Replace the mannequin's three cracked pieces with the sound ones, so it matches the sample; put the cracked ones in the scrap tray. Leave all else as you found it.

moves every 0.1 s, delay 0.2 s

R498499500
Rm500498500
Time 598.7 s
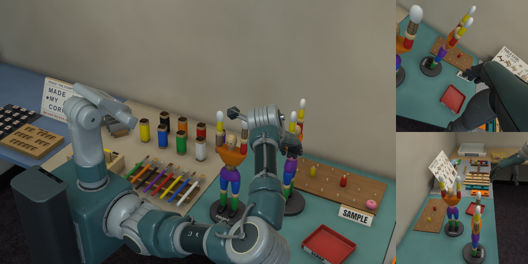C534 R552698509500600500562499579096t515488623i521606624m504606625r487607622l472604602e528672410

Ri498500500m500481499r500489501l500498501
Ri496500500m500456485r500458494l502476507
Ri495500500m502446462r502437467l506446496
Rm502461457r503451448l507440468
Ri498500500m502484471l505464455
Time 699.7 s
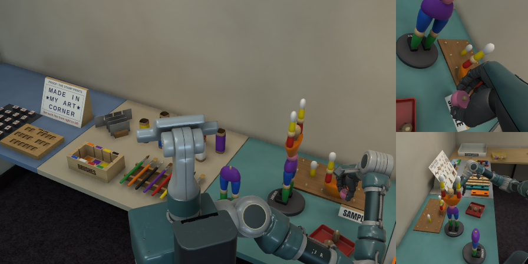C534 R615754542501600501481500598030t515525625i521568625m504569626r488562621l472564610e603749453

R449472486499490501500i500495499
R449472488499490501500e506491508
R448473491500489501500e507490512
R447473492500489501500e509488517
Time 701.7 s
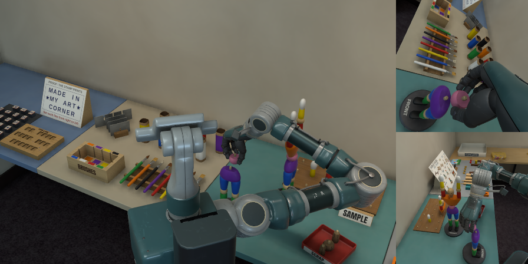C534 R529733560500600500435500576030t515524624i521568626m504570626r488562621l472564610e609709497

Rm500497499
R499500498
R495500495
R491501491
R490501491
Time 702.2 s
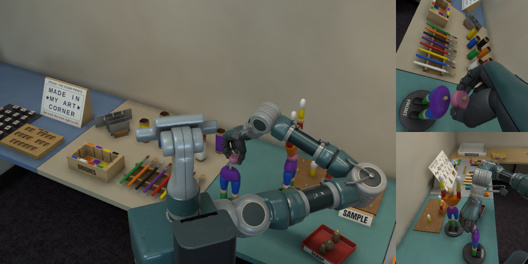C534 R529733560500600500435500576030t515523625i521568626m504569626r488562621l472564610e609710497

R492502493
R494502495
hold
R498502498
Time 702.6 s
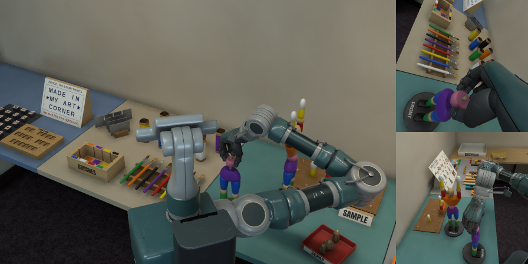C534 R525733557500600500435500576030t515523625i521568626m504569626r488562621l472564610e609709498

R499502499
R500503499
R500503499
hold
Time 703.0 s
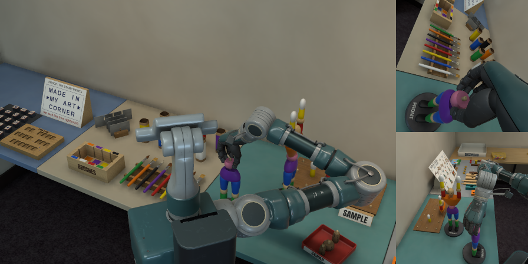C534 R525735557500600500435500576030t515523625i521568626m504569626r488562621l472564610e609709498

hold
hold
R499503498
R499507498t500506499i500497500m500498500
Rt500502500i500499500m500499500
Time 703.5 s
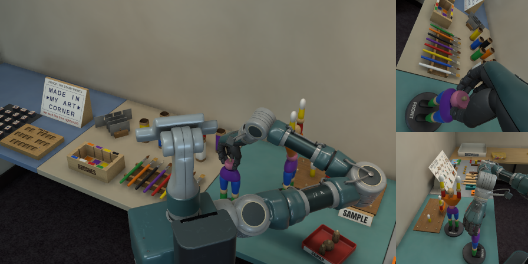C534 R525736557500600500435500576030t515523625i521568626m504569626r488562621l472564610e609709498

Rt500499500i500501500m500501500r500501500l500501500
Rt500499500r500502500l500502500
Rt500498500i500502500m500502500r500503500l500503500
Rt500498500i500503500m500503500r500503500l500503500
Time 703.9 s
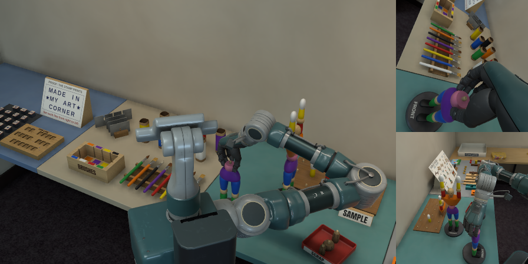C534 R525737557500600500435500576032t515522625i521569626m504570626r488562621l472564610e609710497

Rt500495500i500506500m500506500r500507500l500507500
Rt500493500i500508500m500507500r500514500l500513500
Rl500513500
Rt500497500
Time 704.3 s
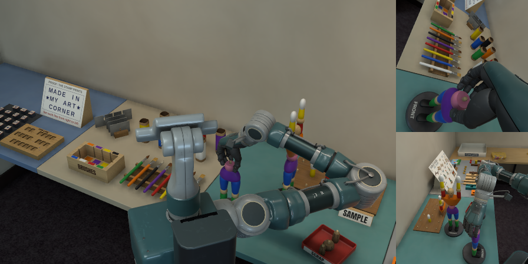C534 R525737557500600500435500576039t515520625i521573626m504574626r488567621l472569610e609710497

Rm500501499
hold
Rt500501500
hold
hold
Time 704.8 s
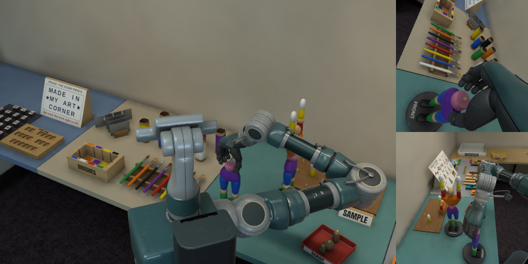C534 R525737557500600500435500576049t515515625i521579626m504579625r488579621l472582610e609710497

R500496499
R500491499
R499485499
R499480498t500498499i500502499m500502500r500503500l500502500
R503474496500501500500t500494499i500506499m500505500r500506500l501505500
R509470491500503500500i500505500
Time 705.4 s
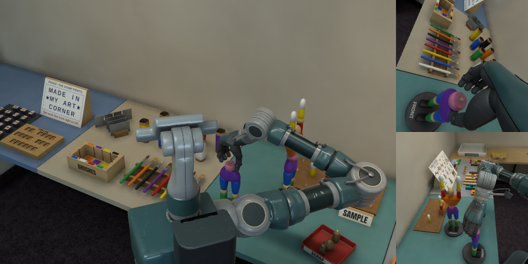C534 R525734557500600500435500576049t515515625i521579626m504579625r488579621l472582610e609709498

R522474481500505500500
R534481471500508500500
R542489466500510501500
R544495466500511501500
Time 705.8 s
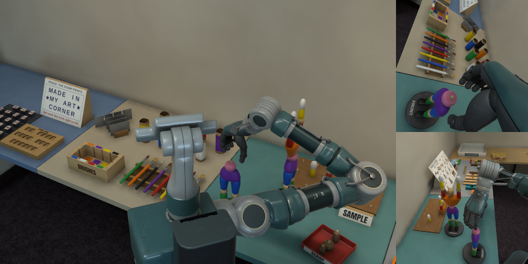C534 R528725555500600500437499578059t515510624i521584625m504584625r488584621l473587610e610710497

R546500469499512500500
R548504472499512500500
R550508476499513500500
R552512481499514500500e493532458
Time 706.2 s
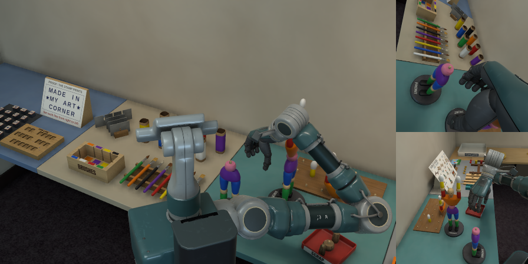C534 R545721541498600501449498586060t515509624i521584626m504584625r488585621l473587610e611727484

R553515488499515500500e495519450
R554517495499516500500e494514453
R553518503500517500500e492514467
R551519510500518499500
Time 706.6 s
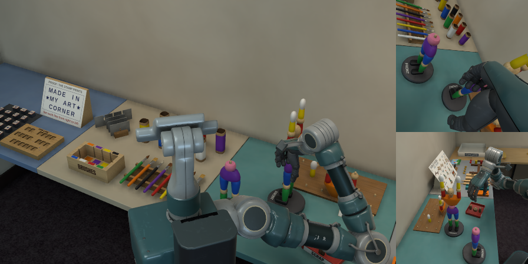C534 R566725533497600501466498594060t515509624i521584626m504584625r488585621l473587610e609741468

R549519517499519499500
R548516523500520500500
R545512530500519500500
R543509536500518500500
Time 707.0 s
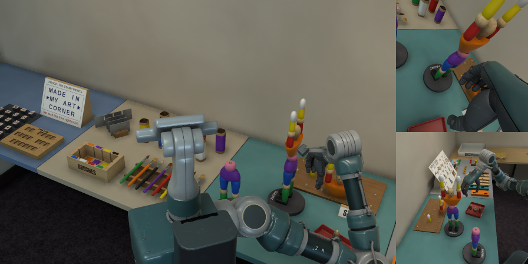C534 R590733536496600501493499600060t515509624i521584626m504584625r488585621l473587610e606745457

R539505541500517499500
R536503544500515499500
R533503547501513499500
R530507547501511500500
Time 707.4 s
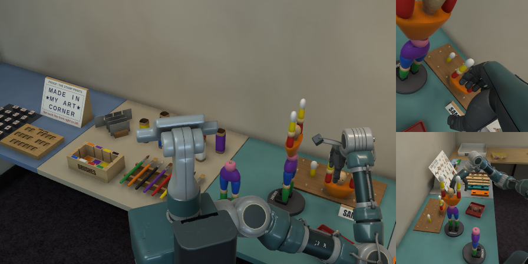C534 R609737549495600501519500598060t515509624i521584626m504584625r488585621l473587610e608742462

R526517544501508500500
R520528538501505499500
R512540527
R505548516
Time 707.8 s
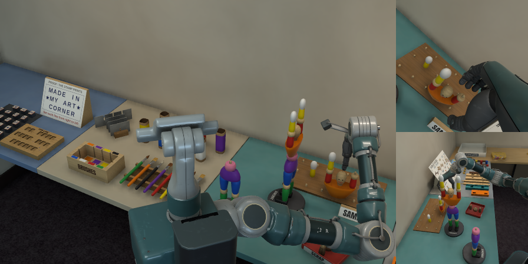C534 R621741567494600501534501594060t515509624i521584626m504584625r488585621l473587610e611734472

R500548508e498507493
R498540503e498507492
R497523501e499503495
R498508500
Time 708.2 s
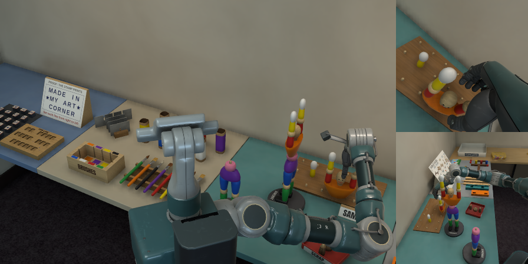C534 R625757575495600501536500593060t515509624i521584626m504584625r488585621l473587610e610735473

hold
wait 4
R499498500
hold
hold
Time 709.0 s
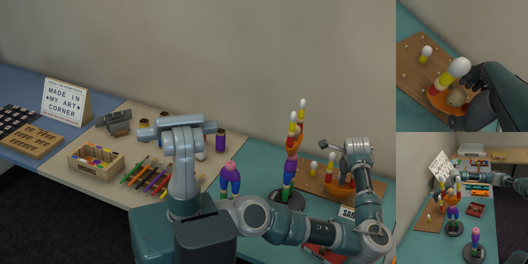C534 R625765576496600502536500593060t515509624i521584626m504584625r488585621l473587610e610736471

hold
R498509500
R498519500t500502501i500498500m500498501r500498500l500499500
R498525500t501507500m500499500l500498500
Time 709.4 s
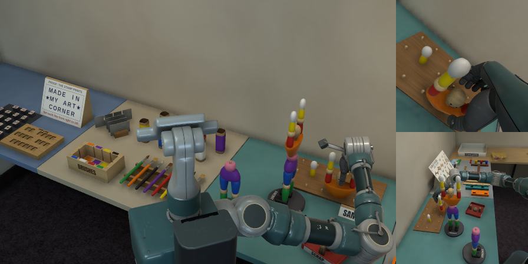C534 R625765576496600502536499593060t515509624i521584626m504584625r488585621l473587610e610736472

R498522500t500504500m500498500l499500499
R498516500t500507500i500494500m500493500r500493500l499495499
R498509499t500504500i500489500m500489500r500489500l500490500
R499504499i500495500m500495500r500495500l500495500
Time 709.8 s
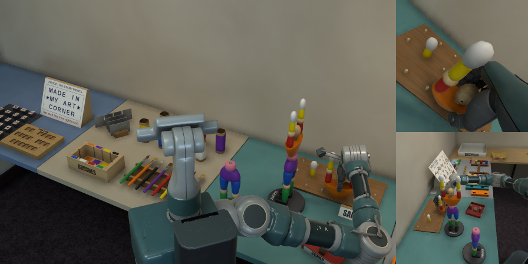C534 R624774577496600502536500593053t515514624i521582626m504582625r488583621l473585609e609738471

Rt500503500i500495500m500495500r500495500l500495500
Ri500498500m500499500r500495500l500494500
Rt501511499i500493499m500497499
R499499499t501519497i500490498m500496499
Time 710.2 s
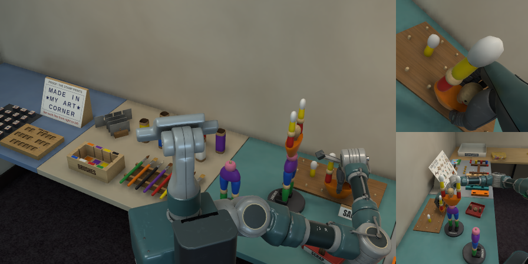C534 R624776577496600502536499593042t515517624i521575626m504574626r488573621l472576609e609739470

R499494499t501520496m500496499e501493501
R499486499t501521495i500488497m500493498r500497499l500498500e501484501
R499477500i500487497l500497500e501477501
R499472499e500476502
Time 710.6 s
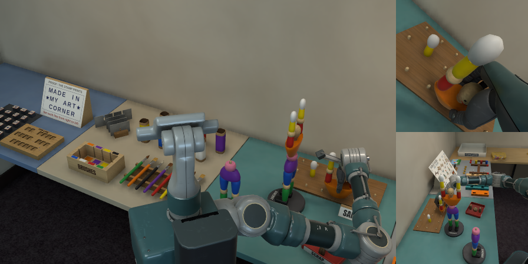C534 R624775577495600502536500593040t516519624i521574626m504574625r488571622l472571609e609738470

R499471499e500476502
R499473499e500476502
R499480499e500477501
R499489499e500486501
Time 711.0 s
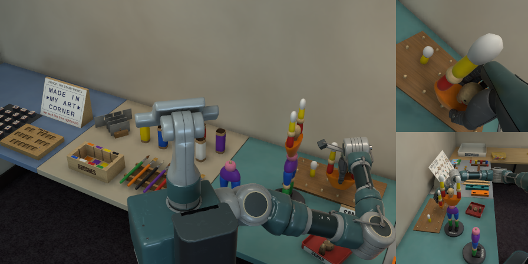C534 R624764577496600502536500593039t516519624i521574625m504573625r488571621l472569609e609729470

R499497499
hold
hold
hold
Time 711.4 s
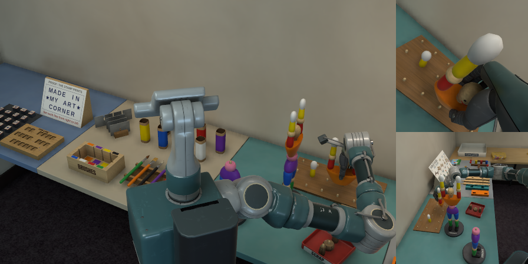C534 R624761576496600502536500593039t516519624i521574625m504573625r488571621l472569609e609723470

R499493499
R499487499
R499476500
R498466501t499521496i499487498r500498500
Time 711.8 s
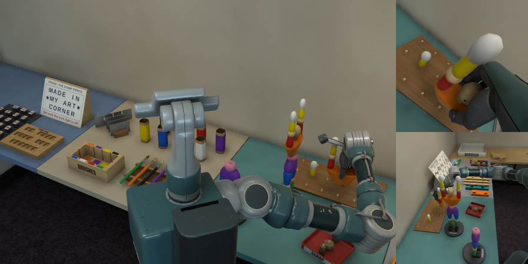C534 R624760576496600502536500593039t516519624i521574625m504573625r488571621l472569609e609723470

R496455504500501500500
R493449507
R488447512500501500500t500520496i500488498m501494499e505476521
R484448517500501500500t500518496i500490498
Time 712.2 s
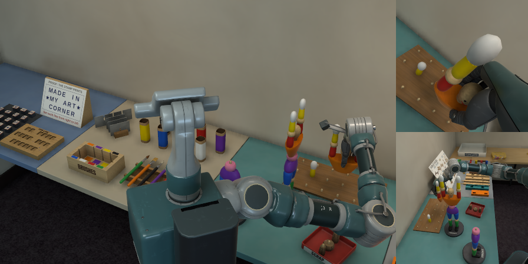C534 R624748577496600502536499593039t515519625i521573626m504573625r488571622l472569609e610720473

R479452521499502500500t500515497i500491498m500495499
R475456525499502500500t500514497
R470460527500502500500t500513497i499492498m500496499
R466463527500503500500
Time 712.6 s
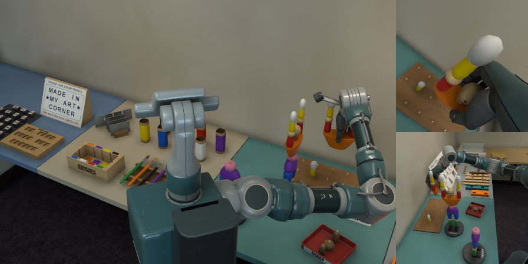C534 R617725585495600502538500592040t514519625i521573626m504573625r488571622l472569609e612710483

R461467525500503500500t501517497i500491498m500495499
R458470522500503500500t501521496i500489498m500494499
R453476515r500497499
R449481508500502500500t501521495
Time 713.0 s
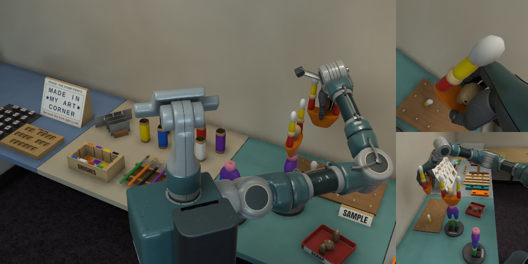C534 R604712595495600501541501591040t514518624i521573625m504573625r488571622l472569609e610696496

R446487499500502500500t501520496
R445492492
R446498485500501501500t500518496r501498500
R448501480t500517496i500490498m501495498
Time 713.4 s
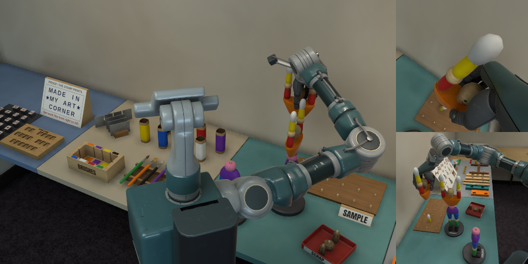C534 R581704599496600501544501590039t515519624i521573626m504573626r487571621l472569609e606685504

R450504475500501500500t500517497e496497507
R451505470
R454508466t500519496i499489498r500497499
R457507463t501520496m500494499
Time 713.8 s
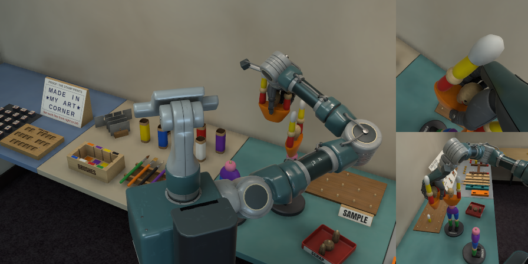C534 R563705593495600502545501589040t515519624i521573626m504573625r488571622l472569609e604682507

R461508460
R463509457
R467510454
R471511454t500518496
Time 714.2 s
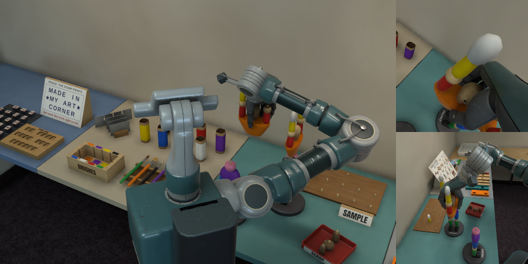C534 R545708578496600502546500589040t515519624i521573626m504573626r488571621l472569609e603680509

R475511460
R480512468i500490498m500495498r500498500e497499505
R485512480t500517497
R490511490m500495499
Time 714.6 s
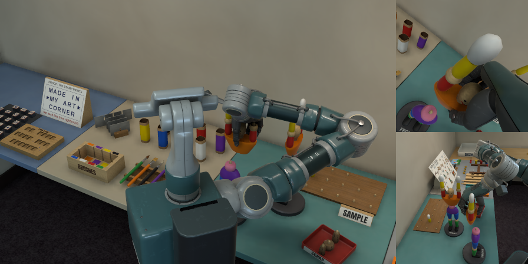C534 R533713561496600502546500589040t515519624i521573626m504573626r488571621l472569609e601677510

R494506496t500518496
hold
hold
hold
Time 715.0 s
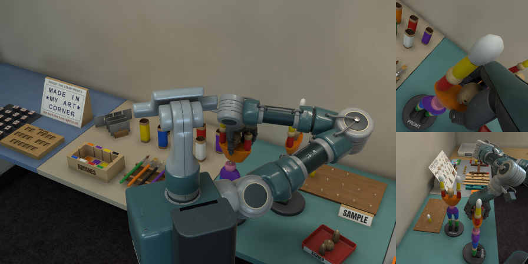C534 R528718556495600502546500589040t515519624i521573626m504573626r488571622l472569609e600676513

R499499499
hold
hold
R499499498t500517497r500497499
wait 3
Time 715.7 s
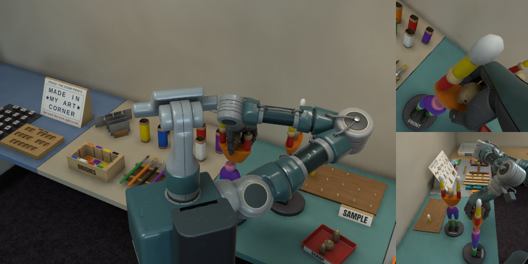C534 R528718555495600502546501589040t515519624i521573626m504573626r488571622l472569609e600676513

R496500501
R492501504t500516497i500491498r500498500
R491502505e494492505
R493502504e497493502
R497501501t500517497e499496499
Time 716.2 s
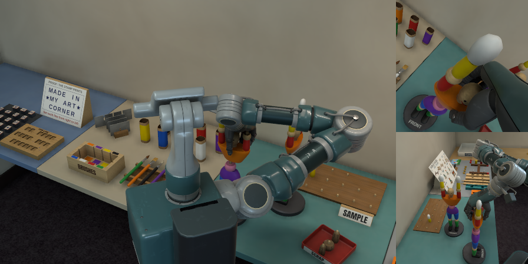C534 R527718556495600502545501589040t515518624i521573626m504573626r488571622l472569609e598675514

R498501499r500497499
R499501499
R499502499
R499503499
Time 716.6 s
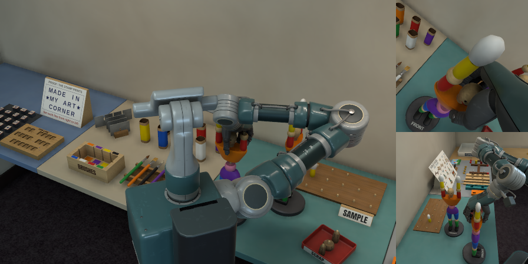C534 R526720558495600502546501589040t515518624i521573625m504573626r487571622l472569609e597672515

R499503498
hold
hold
R500498499
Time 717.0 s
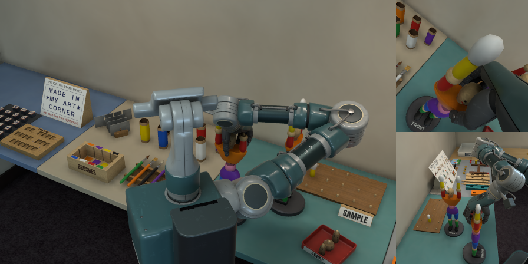C534 R525721558495600502546501589040t515518624i521573625m504573626r487570622l472569609e597673515

R500496499
hold
R500498497
R500500497
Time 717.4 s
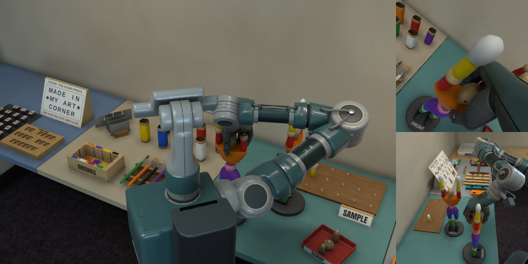C534 R526720558495600502546501589040t515518624i521573625m504573626r487570621l472569609e597673515

R499501498
R499502499
R499503499
hold
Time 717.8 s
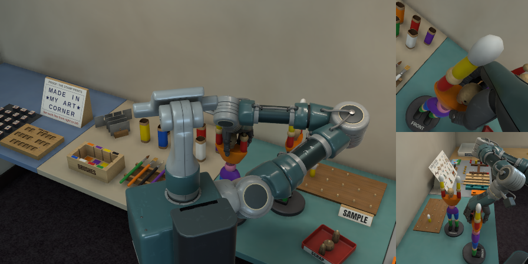C534 R526721557495600502545501589040t515518624i521573625m504573626r487570621l472569609e597673515

hold
hold
R499501499
R499504499t500513498i499493499m500496499r501498500
Rt500504500i500498500m500499500r500499500
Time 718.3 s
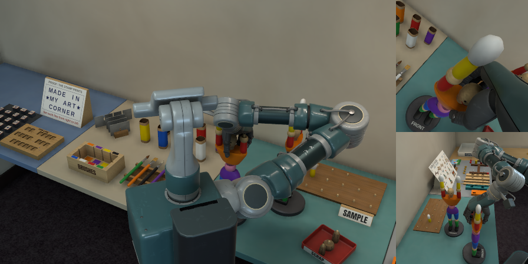C534 R526722557495600502545501589040t515518624i521573625m504573626r487570621l472569609e597673515

Rt500499500i500501500m500501500r500501500l500501500
Rt500499500i500501500l500502500
Rt500499500i500502500m500502500r500502500l500503500
Rt500498500i500502500m500503500r500503500l500503500
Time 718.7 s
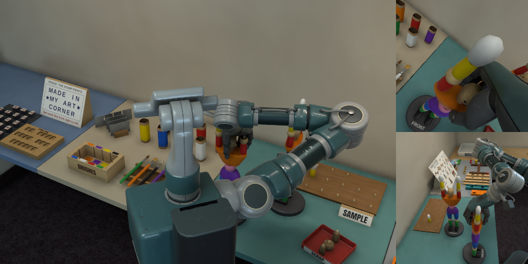C534 R526723557495600502546501589043t515516625i521574626m504574626r488571622l472569609e597673515

Rt500495500i500505500m500507500r500507500l500507500
Rt500493500i500509500m500510500r500512500l500514500
Rl501511500
hold
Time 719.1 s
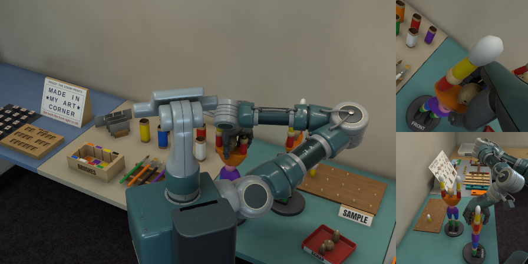C534 R526723558495600502546501589048t515514625i521577626m504577626r488575622l472573609e597673515

Rt500499500m500501500l500503500
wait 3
R499496498
R500491498
R500484499
